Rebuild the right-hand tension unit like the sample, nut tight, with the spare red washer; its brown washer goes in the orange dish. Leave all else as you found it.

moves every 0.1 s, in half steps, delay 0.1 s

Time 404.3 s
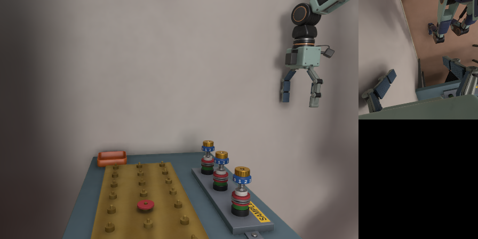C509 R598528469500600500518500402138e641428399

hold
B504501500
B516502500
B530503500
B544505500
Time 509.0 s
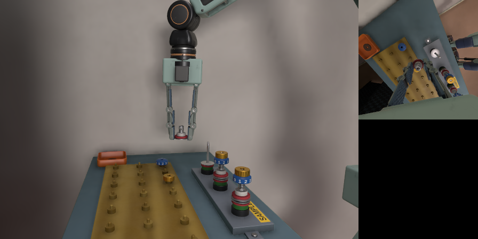C509 R501540419499600500600501493033e576436390

R559492498
R561500497
R558506496
R535510499
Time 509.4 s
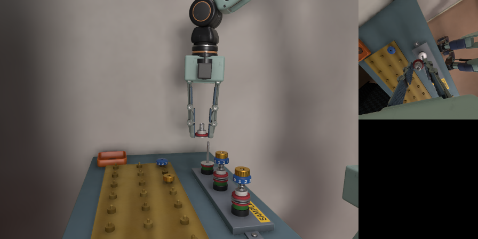C509 R516539419499600500600501493033e586431385

R511514499
hold
R500504500
hold
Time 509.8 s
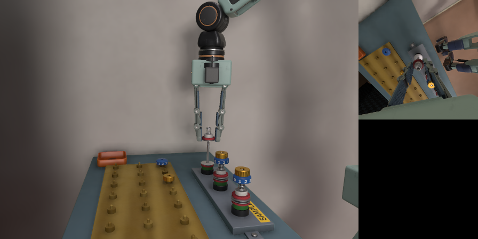C509 R518541419500600500600500493033e588430384

hold
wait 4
R500504500
hold
R500504500
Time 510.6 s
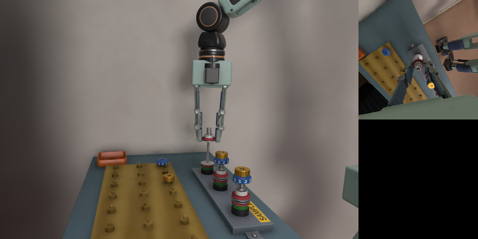C509 R518542419500600500600500493033e588430384

R500504500
R500504500
R500502500
R500502500
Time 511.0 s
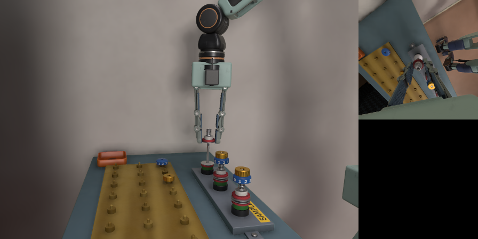C509 R518542419500600500600500493033e588430384

R500504500
R500506500
R500506500
R500508500
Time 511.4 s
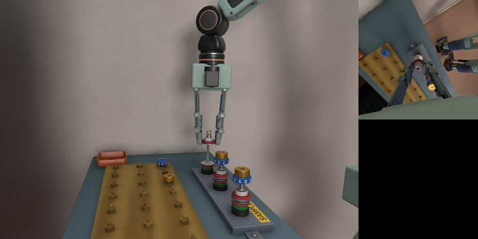C509 R518543419500600500600500493033e587430385

hold
hold
hold
R500512500
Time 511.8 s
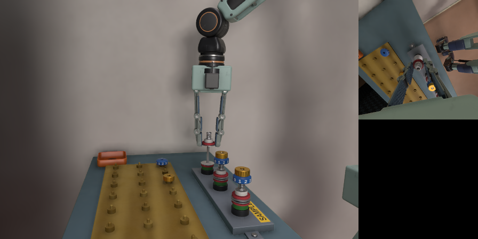C509 R518544419500600500600500493033e587431385

R500524500
R500530500
R500530500
R500530500
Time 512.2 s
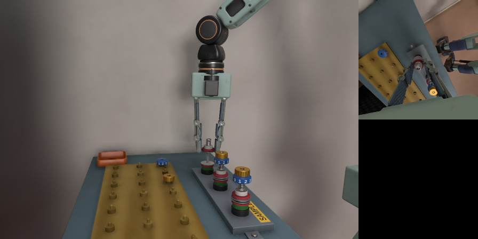C509 R518549419500600500600500493033e585431386

R500528500
R500524500
R500518500
R500512500
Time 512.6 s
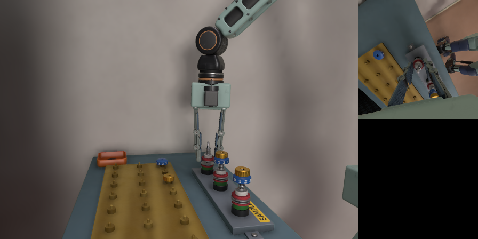C509 R518555419500600500600500493033e582433388

hold
hold
R500500500500502500513
hold
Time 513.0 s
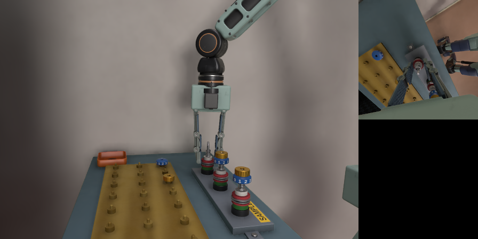C509 R518556419500600500600500493033e582433389

hold
hold
hold
hold
R500482500
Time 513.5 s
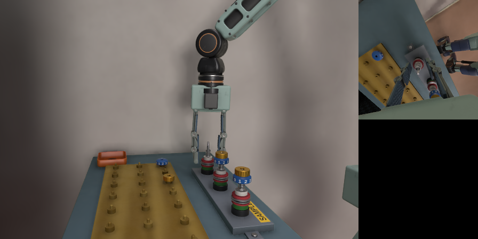C509 R518556419500600500600500492046e582433389

R500460500
R500440500
R500434500
R500444500
